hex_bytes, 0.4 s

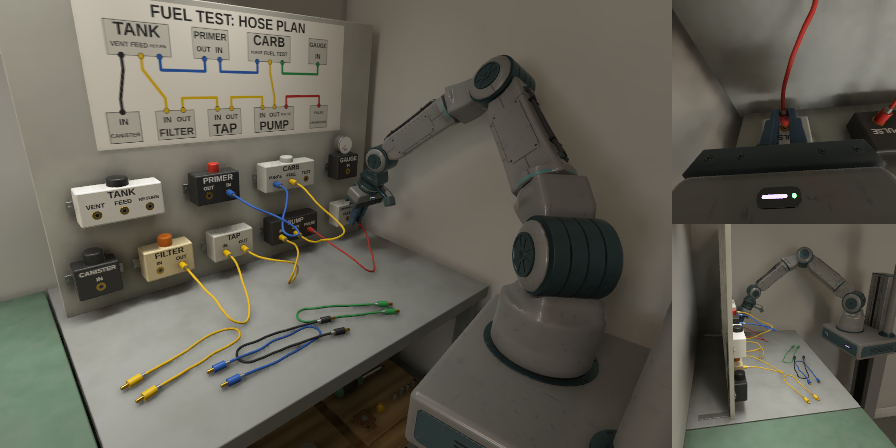R 75 427 1112, -25 92 31, -76 1 -65, 12. Camera 509, 2 37 93, 100 -4 0

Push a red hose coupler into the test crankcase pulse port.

792802832800800800FFF
